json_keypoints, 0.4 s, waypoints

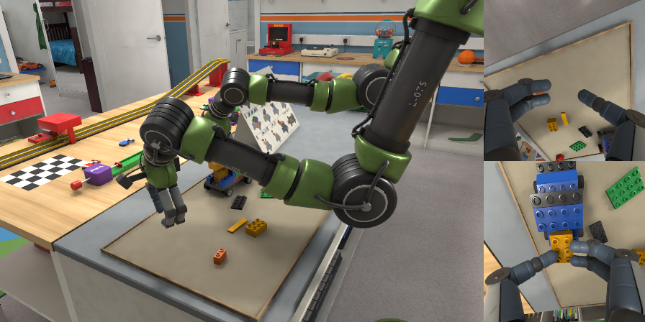R 639 162 112, 1 0 -100, -100 -8 -1, 15, tips 0 -18 129, 12 15 131, -12 15 131. L 502 450 120, 0 0 -100, 97 -23 0, 36, tips 0 27 130, 12 -26 130, -12 -27 131. Base. Camera -46 802 533, 62 -67 -41, -74 -67 -3
{"right": {"points": [637.4, 161.2, 232.0, 656.7, 163.2, 112.3, 621.5, 160.2, 111.8], "thumb": [0.0, -17.5, 128.6], "index": [11.5, 15.0, 130.9], "middle": [-11.5, 14.7, 130.8]}, "left": {"points": [501.6, 449.6, 239.7, 529.1, 443.4, 119.7, 474.2, 456.5, 119.8], "thumb": [0.0, 27.3, 129.5], "index": [11.5, -25.8, 130.1], "middle": [-11.5, -26.6, 130.9]}, "base": [0.0, 0.0, 0.000]}

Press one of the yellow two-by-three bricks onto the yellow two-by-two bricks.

{"right": {"points": [631.9, 157.4, 222.0, 649.7, 158.4, 102.9, 629.3, 156.6, 101.6], "thumb": [0.0, -14.6, 127.3], "index": [11.5, 13.6, 130.4], "middle": [-11.5, 12.9, 129.1]}, "left": {"points": [501.4, 449.4, 239.9, 529.0, 443.2, 119.9, 473.9, 456.3, 119.9], "thumb": [0.0, 27.0, 128.9], "index": [11.5, -25.9, 130.0], "middle": [-11.5, -26.5, 131.0]}, "base": [0.0, -0.1, 0.000]}
